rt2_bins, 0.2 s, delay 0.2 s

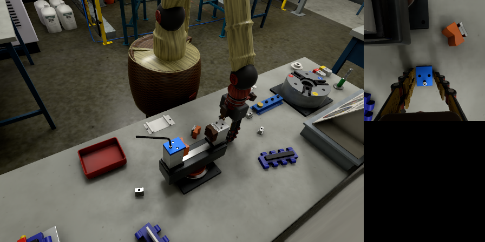R 498 -196 24, -1 0 -100, -95 32 1, 48. Camera 684 -769 692, -39 56 -73, 78 63 7

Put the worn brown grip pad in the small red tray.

0 128 125 158 128 128 128 148
